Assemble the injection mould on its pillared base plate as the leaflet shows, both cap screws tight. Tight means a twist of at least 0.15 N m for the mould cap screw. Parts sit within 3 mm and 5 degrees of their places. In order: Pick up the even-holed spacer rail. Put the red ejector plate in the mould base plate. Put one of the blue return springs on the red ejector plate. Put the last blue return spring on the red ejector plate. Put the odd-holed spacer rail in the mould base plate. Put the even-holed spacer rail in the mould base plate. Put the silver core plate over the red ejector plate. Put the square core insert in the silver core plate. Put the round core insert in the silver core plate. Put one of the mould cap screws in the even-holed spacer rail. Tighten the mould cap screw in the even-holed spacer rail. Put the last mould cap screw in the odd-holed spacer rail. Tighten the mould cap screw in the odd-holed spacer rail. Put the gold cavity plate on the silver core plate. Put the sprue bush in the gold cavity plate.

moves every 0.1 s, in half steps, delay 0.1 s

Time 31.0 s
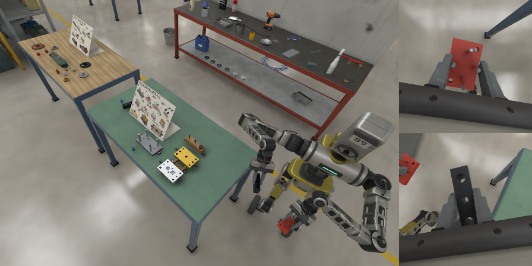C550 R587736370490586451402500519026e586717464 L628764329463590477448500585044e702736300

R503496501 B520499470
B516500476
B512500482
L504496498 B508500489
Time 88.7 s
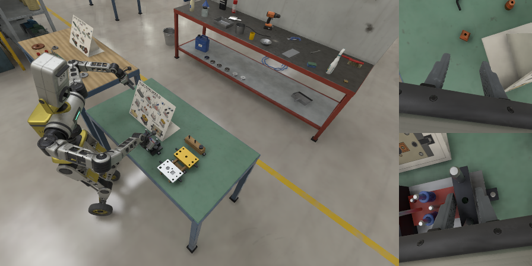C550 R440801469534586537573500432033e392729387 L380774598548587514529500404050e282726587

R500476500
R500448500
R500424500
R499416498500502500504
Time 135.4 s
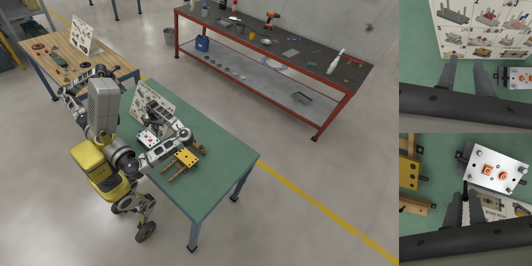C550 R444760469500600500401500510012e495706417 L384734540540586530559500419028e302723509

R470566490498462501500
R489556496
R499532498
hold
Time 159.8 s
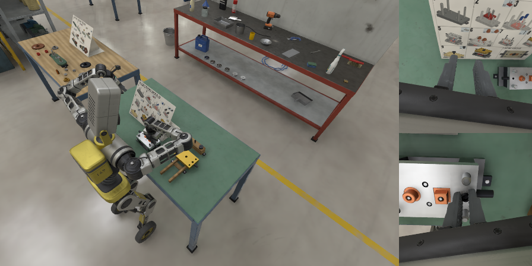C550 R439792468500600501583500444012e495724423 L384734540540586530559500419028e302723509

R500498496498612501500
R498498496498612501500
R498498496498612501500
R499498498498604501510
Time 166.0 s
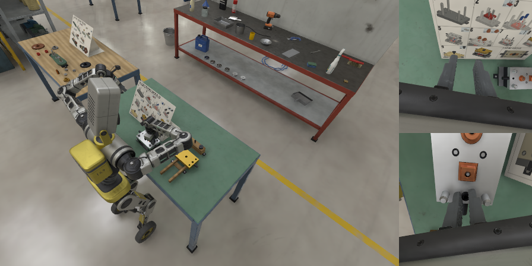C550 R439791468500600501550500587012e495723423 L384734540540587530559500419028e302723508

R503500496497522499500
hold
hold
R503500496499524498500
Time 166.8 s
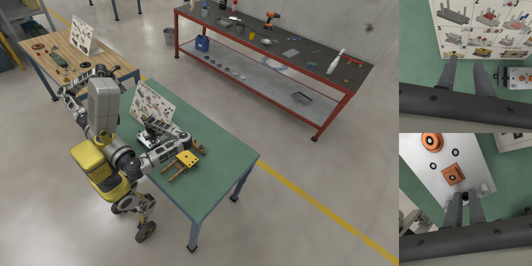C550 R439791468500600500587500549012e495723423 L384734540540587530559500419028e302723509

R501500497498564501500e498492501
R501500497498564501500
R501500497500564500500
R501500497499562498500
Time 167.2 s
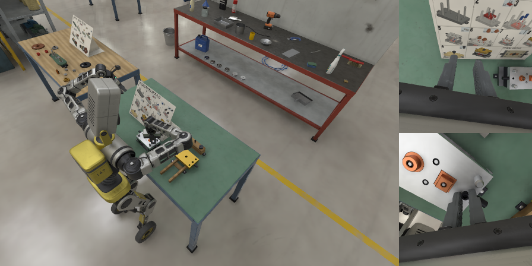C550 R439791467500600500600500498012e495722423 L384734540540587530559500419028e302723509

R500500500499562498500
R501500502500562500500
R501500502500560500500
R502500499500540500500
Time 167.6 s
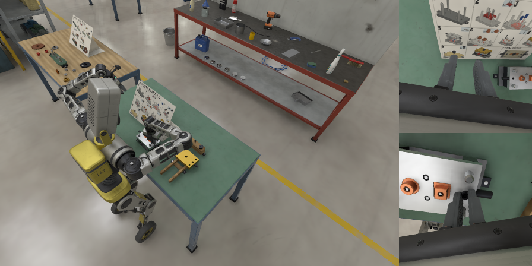C550 R439791467500600500592500460011e494723423 L384734540540586530559500419028e302723509

R502500499
hold
hold
R502500499500528500500
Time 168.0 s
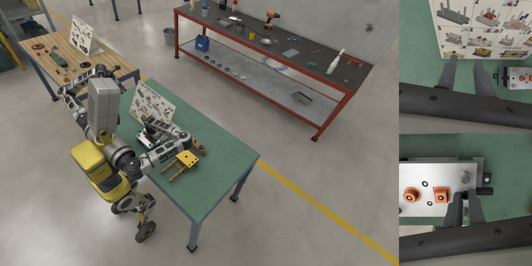C550 R439791467500600500587500450011e495723423 L384734540540586530559500419028e302723509

R502500499500552500500
R503500501500564500500
R503500501500564500500
R502500499499564498500
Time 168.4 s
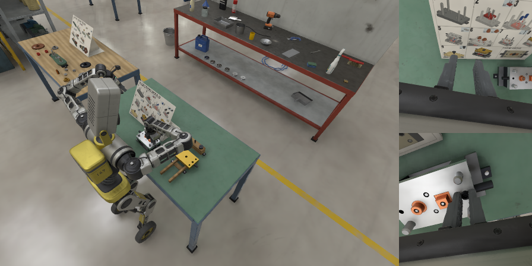C550 R439791467499600500563501423012e495723423 L384734540540586530559500419028e302723509

R501500497499564498500
R502500499500564500500
R502500499500562500500
R501500497498562501500
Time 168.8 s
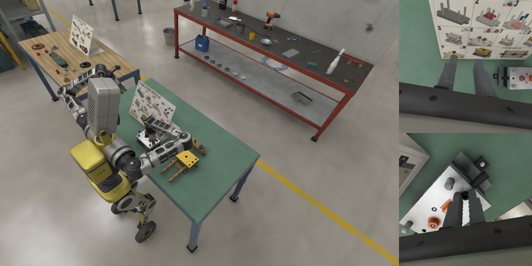C550 R439791467500600501521501402011e495724423 L384734540540586530559500419028e302723509

R501500497498564501500
R501500497500566500500e498492501
R501500497499560498500
R499500498498538501500
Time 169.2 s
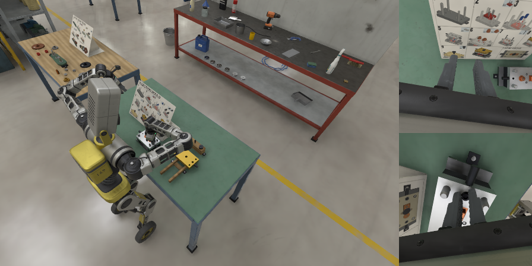C550 R439791467500600501471501404012e495723423 L384734540540587530559500419028e302723509

R499500498498514501500
hold
hold
R499500498500500500510
R499500498500500500506
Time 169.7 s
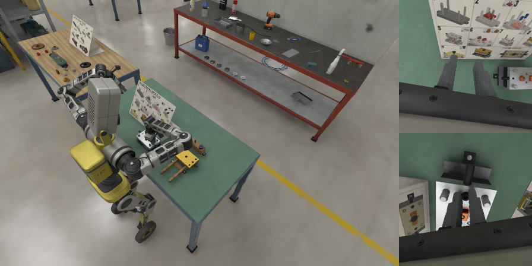C550 R439791467500600500465500406012e495723423 L384734540540587530559500419028e302723509

hold
hold
hold
hold
R500476500
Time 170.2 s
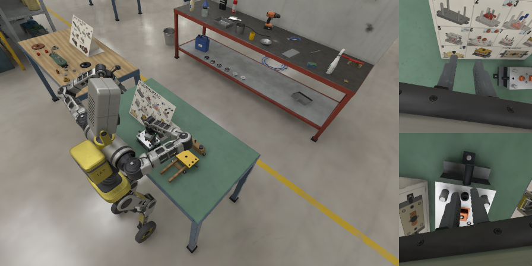C550 R439791467500600500465500406018e495723423 L384734540540586530559500419028e302723509

R503450501
R513432503500492500500
R527432504500480500504
R558452509500458500500
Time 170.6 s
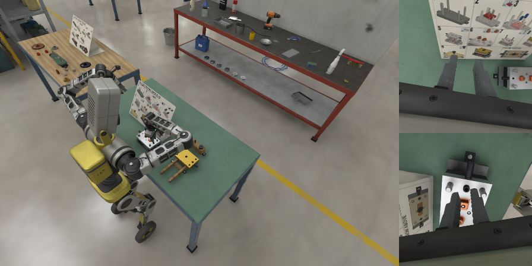C550 R442778468500600500472500404023e496717420 L384734540540586530559500419028e302723509

R584480512500438500500
R598502513500428500503
R601514514500424500506
R602518516499424498500
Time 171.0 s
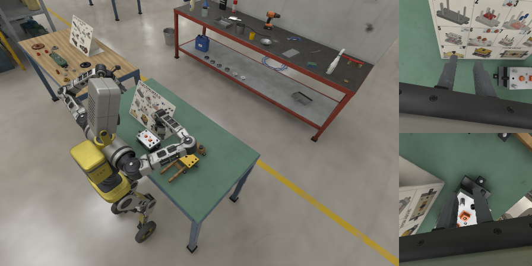C550 R461777470499600500521500402028e502719410 L384734540540586530559500419028e302723509

R602520516501424497503
R601518514502424499500
R601518514500424500500
R600516517500424500500
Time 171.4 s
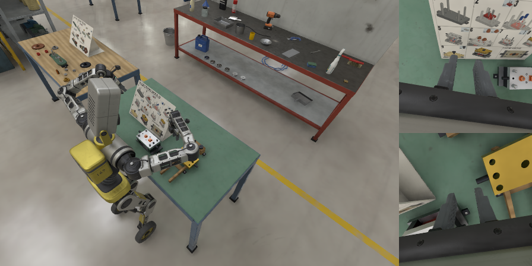C550 R483781473499600500570500428031e504723405 L384734540540586530559500419028e302723509

R600516517502424499506
R599516515502424499500
R597516514501428497500
R580514512501440497500
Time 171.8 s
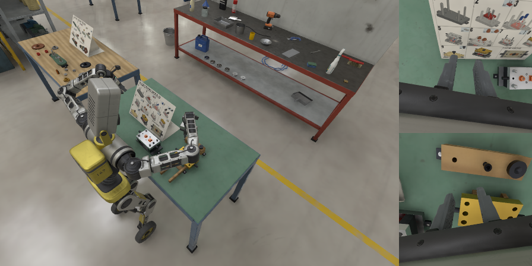C550 R502784476499600500595501469037e505725404 L384734540540586530559500419028e302723509

R558510509502456499500
R530504507500474500500
R510502502
hold
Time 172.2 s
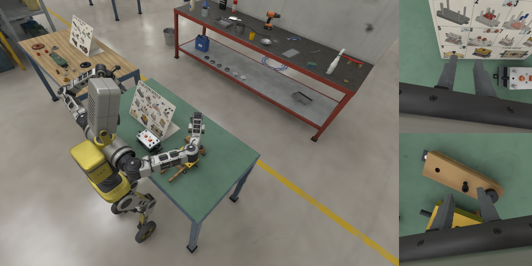C550 R512786478499600500600501496037e504727406 L384734540540586530559500419028e302723509

hold
R499516503e500498500
R499530503
R499534503
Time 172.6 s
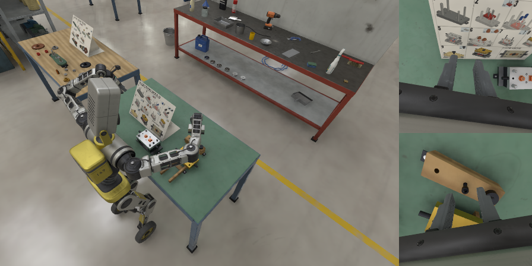C550 R512788478500600500600500496037e504727407 L384734540540586530559500419028e302723509

R500530500502500499500
R500518500
hold
hold
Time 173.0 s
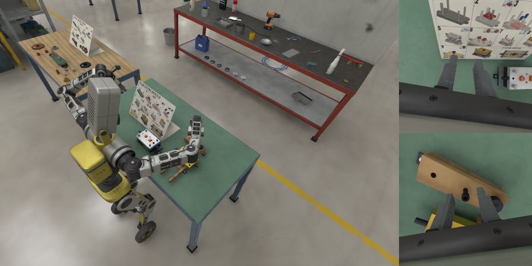C550 R512793478500600500600500496037e504729407 L384734540540586530559500419028e301723508

R500500500500500500463
hold
hold
hold
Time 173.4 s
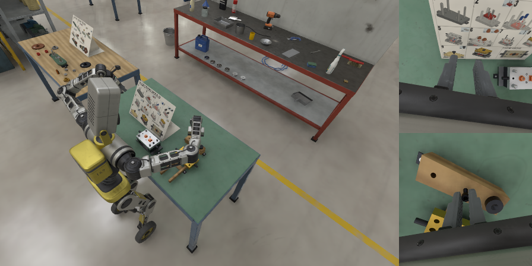C550 R512793478500600500600500496012e504729407 L384734540540586530559500419028e301723508

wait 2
R500472500
R500444500
R498422501
R491414500498494501500
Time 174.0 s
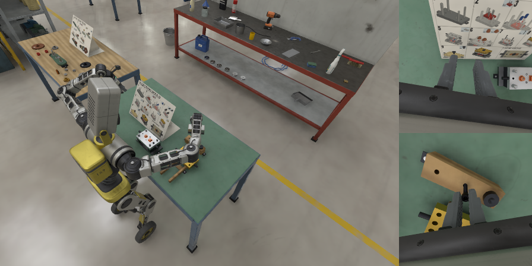C550 R512785478500600501600500496012e504726406 L384734540540586530559500419028e301723508

R472414503498474501500
R449426505500450500500
R426452508500426500500
R411472509500412500500
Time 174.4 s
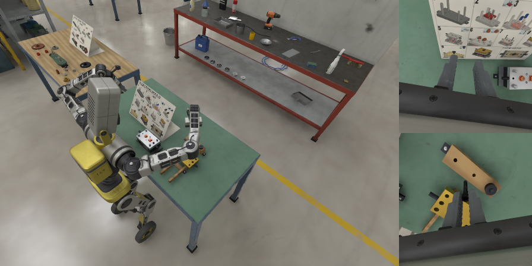C550 R502768479500600501595500530012e503718407 L384734540540586530559500419028e301723508

R404486510500406500500
R403488511500404500500
R403488511498404501500
R403488511498404501500
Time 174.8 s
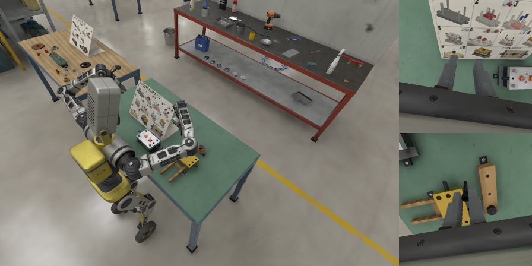C550 R484765481500600500560499580012e502717410 L384734540540587530559500419028e301723508

R404488510500404500500
R404488510500404500500
R404488510501404502500e471490544
R403488511499404503500
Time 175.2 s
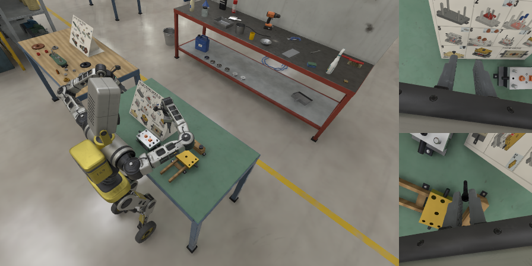C550 R463763483500600500493500600012e497716418 L384734540540587530559500419028e301723508

R403488511500404500500
R402488509500404500500
R403488508500404500500
R404488510500406500500
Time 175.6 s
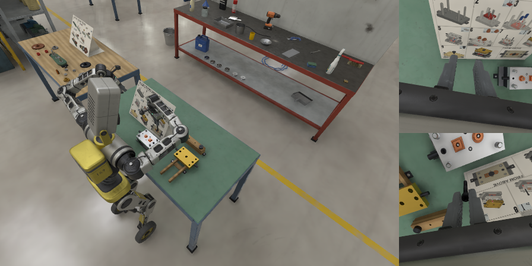C550 R442760485500600500429500570012e489715429 L384734540540587530559500419028e301723508

R404490510500406500500
R406500509500406500500
R420530509501420502500
R438560506501438502500
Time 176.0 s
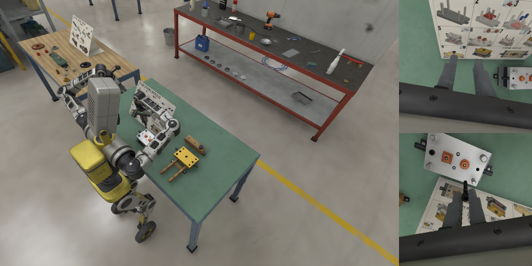C550 R420761488500600500400500503012e475716441 L384734540540586530559500419028e301723508

R466568504500464500500
R489558501
R500532500
R502510499
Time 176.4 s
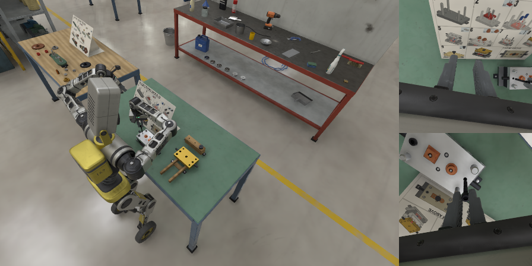C550 R416773488500600500401500487012e472722443 L384734540540587530559500419028e301723508

hold
hold
R500508500
R500516500
R500522500
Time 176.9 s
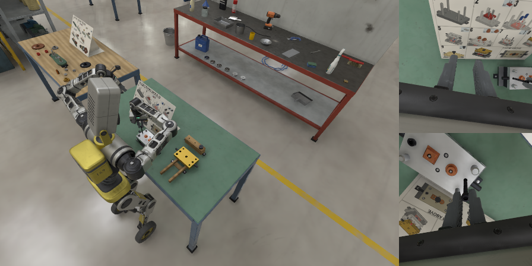C550 R416773488500600500401500487012e472722443 L384734540540586530559500419028e301723508

R500526500
R500540500
R500552500
R500552500501500502500
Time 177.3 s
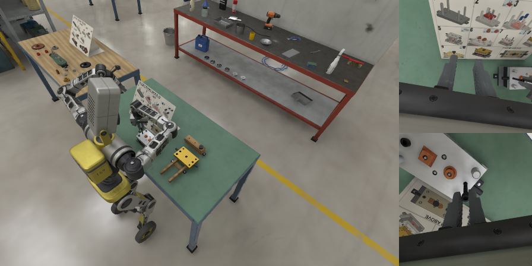C550 R416781488500600500401500487012e473727443 L384734540540586530559500419028e301723508

R500546500
R500532500
R500518500
R500508500
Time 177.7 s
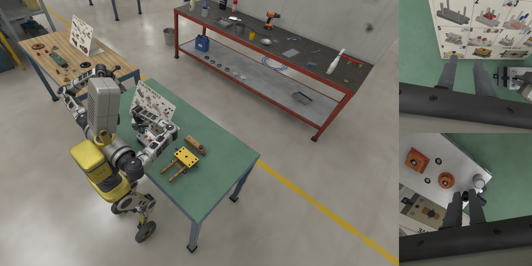C550 R416790488499600500401499487012e473731443 L384734540540587530559500419028e301723508

hold
hold
R500502500498544501500
R500502500500588500500
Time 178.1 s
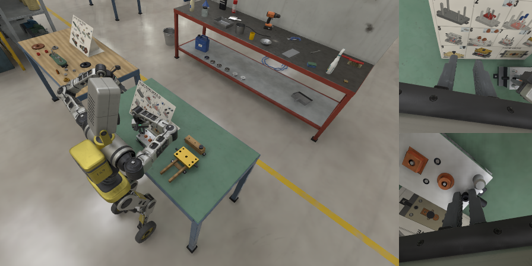C550 R416790488499600500400499491012e473731443 L384734540540586530559500419028e301723508

R500502500499608498500
R500502500500610500500
R500502500500608500500
R500502500498608501500
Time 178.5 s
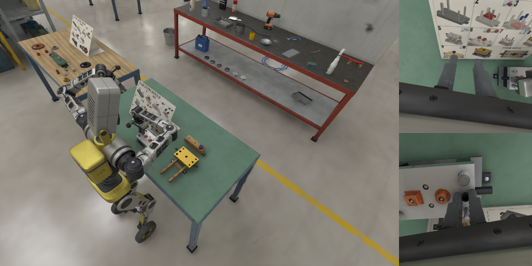C550 R416790488500600500429500571012e472731443 L384734540540586530559500419028e301723508

R502502499498610501500
R502502499500610500500
R502502499500608500500
R502502499500608500500
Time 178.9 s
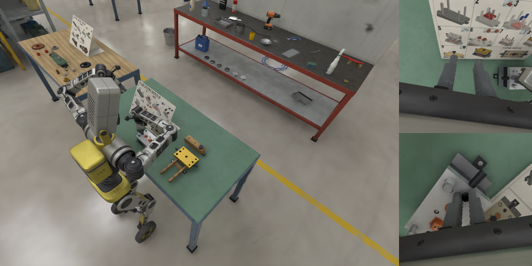C550 R416790488500600501492499600012e472732443 L384734540540586530559500419028e301723508

R502502499500608500500
R504502498498608501500
R503502496498610501500
R503502496497610499500
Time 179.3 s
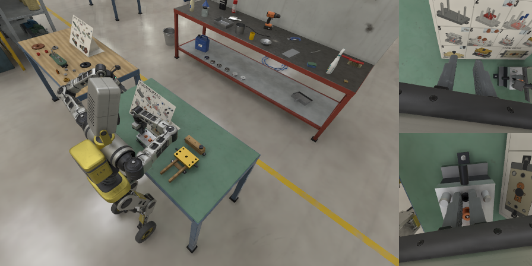C550 R416790489499600501565500576012e472733443 L384734540540586530559500419028e301723508

R503502496497608499500
R501502497497608499500
R500502496498610501500
R500502496500610500500
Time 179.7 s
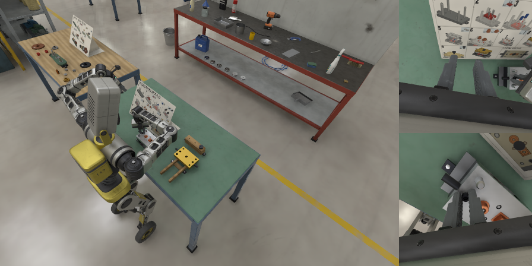C550 R416790489500600501600500506012e472734443 L384734540540586530559500419028e301723508

R500502496498608501500
R500502496498608501500
R498502496498608501500
R498502496498608501500
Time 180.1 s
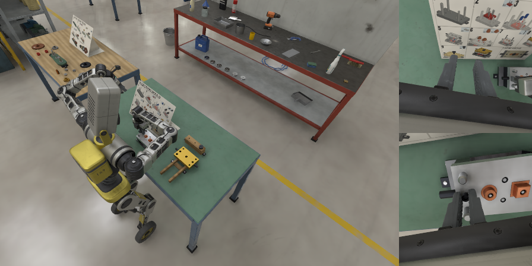C550 R416790489500600501573500432012e472735443 L384734540540587530559500419028e301723508

R498502496498608501500e497518499
R498502496498608501500
R498502496498608501500
R496502497498602501510
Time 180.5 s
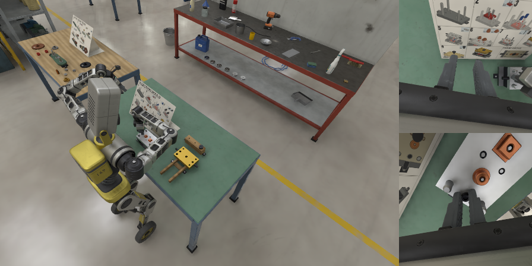C550 R416790489501600500503500400012e472738443 L384734540540587530559500419028e302723509

R497502499498564501506
R500500500500524500500
hold
R500500500500492500500
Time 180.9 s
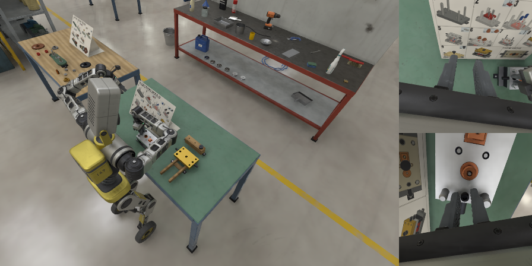C550 R416791488501600500465500406018e472740443 L384734540540586530559500419028e302723509

R500500500500454500500
R500500500500412500500
R500500500500392500500
R500500500500388500500
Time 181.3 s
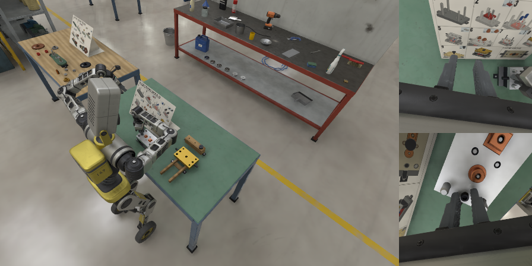C550 R416791488500600500507500400018e472739443 L384734540540586530559500419028e302723509

R500500500500388500500
R500500500500388500500
R500500500500388500500
R500500500500388500500
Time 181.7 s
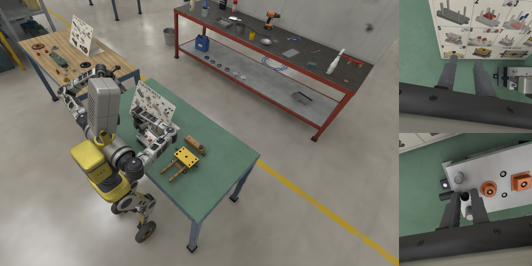C550 R416791488500600500578500438018e472736443 L384734540540586530559500419028e302723509

R500500500500388500500
R500500500500388500500
R500500500500388500500
R500500500500388500500
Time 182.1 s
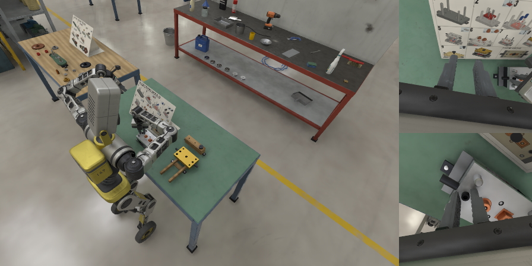C550 R416791488500600500597500526018e472734443 L384734540540586530559500419028e302723509

R500500500500388500500
R500500500500388500500
R500500500500388500500
R500500500500388500500
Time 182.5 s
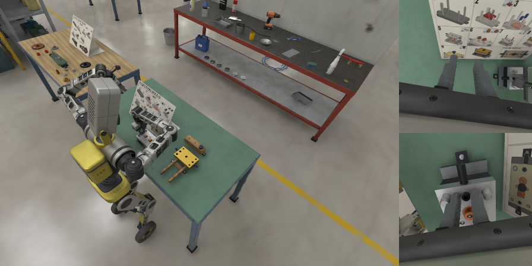C550 R416791488500600500555500583018e472733443 L384734540540586530559500419028e302723509

R500500500500388500500
R500500500500388500500
R500500500500388500500
R500500500500388500500
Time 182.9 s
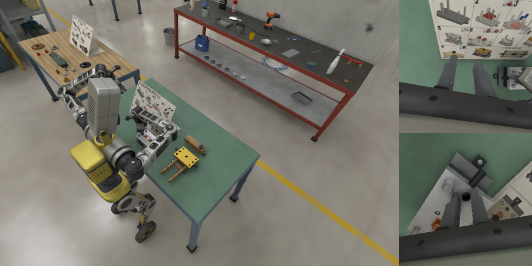C550 R416791488500600500476500597018e472731443 L384734540540586530559500419028e302723509

R500500500500388500500
R500500500500388500500
R500500500500388500500
R500500500500388500500
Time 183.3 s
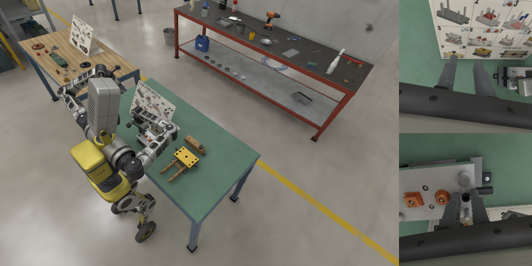C550 R416791488500600500408500539018e473730443 L384734540540586530559500419028e302723509

R500500500500388500500
R500500500500388500500
R500500500500388500500
R500500500500396500482
